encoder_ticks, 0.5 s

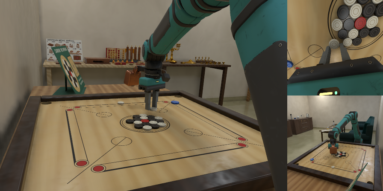R joints 8 29 82 0 69 -34, 908 -116 38, 0 0 -100, -44 90 0, 30. Base. Camera 107 215 289, 91 -34 -23, -33 -94 5
2136,2373,2986,2046,2831,1666,30,0,0,2048

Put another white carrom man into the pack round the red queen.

2053,2342,3046,2048,2807,1518,28,0,0,2048
